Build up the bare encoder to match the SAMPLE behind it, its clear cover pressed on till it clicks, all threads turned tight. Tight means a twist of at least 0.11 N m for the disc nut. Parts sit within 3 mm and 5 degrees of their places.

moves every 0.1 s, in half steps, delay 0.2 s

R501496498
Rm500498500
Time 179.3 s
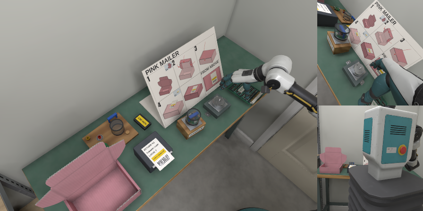C557 R585699398500600500410500544096t515488623i521606624m504606625r487607622l472604602e664664334

Ri498500500m500481499r500489501l500498501
Ri496500500m500456485r500458494l502476507
Ri495500500m502445462r502437467l506446496
Rm502460456r503450448l507439468
Ri498500500l505462455
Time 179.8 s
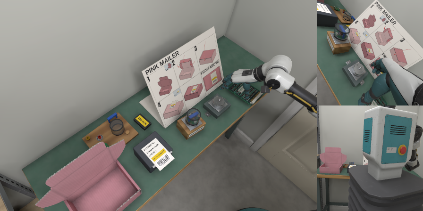C557 R584699398500600500410500544086t515488623i518605624m504572617r487576620l473589608e664664334

Rl501489465
Rm500499494l500500486
Rm500500495r500501495l501500495
R501490496l501501497
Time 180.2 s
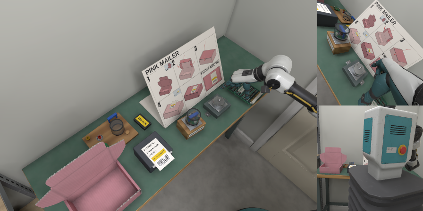C557 R585699398500600500410500544072t515488623i515605624m506543579r490539571l478538564e664664334

R501478496l500501497e502482501
R501468496l500501499e500470500
R499468497e498466499
R500484496
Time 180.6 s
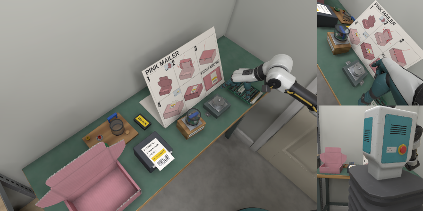C557 R585697398500600500410500544072t515488623i515605624m506544574r490540566l479539560e664663334

hold
hold
hold
hold
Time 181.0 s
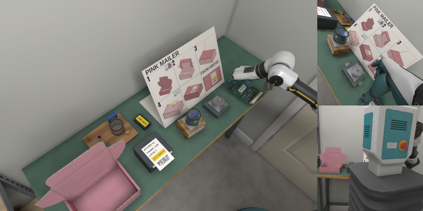C557 R584694397500600500410500544072t515488623i515606624m506544574r490540566l479539560e664659333

hold
R510492497500496500500t500510502i500490502
R520490497497492501500t500512501i500489501
R536486496496486500500t500513501i500486501
R548482492493478497500t500511500i500489500
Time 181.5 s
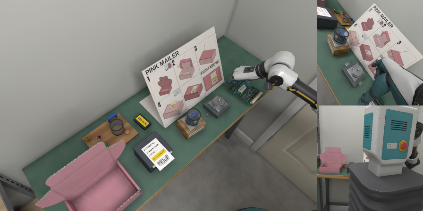C557 R585694397500600500410500544068t515490624i515603625m506544574r490540566l479539560e664659334

R562476487492468493500t500511500i500489500
R573472480493460491500t500505500i500495500l500500499
R581470477494452487500t501521498i501479498m501500498r500500497l500500498
R584470474496448483500t500503500i500498500m501500500r500499500l500500499
